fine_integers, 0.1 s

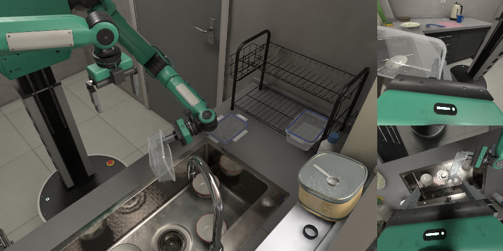R 573 80 432, 0 0 -100, 0 100 0, 110. L 527 226 117, -35 -90 -24, -91 39 -13, 7. Camera 1232 -196 963, -57 46 -68, 64 76 -2
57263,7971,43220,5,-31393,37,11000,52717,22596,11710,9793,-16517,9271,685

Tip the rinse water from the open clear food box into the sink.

57250,7967,43227,4,-31404,20,11000,52549,22013,11652,9158,-18256,8912,0
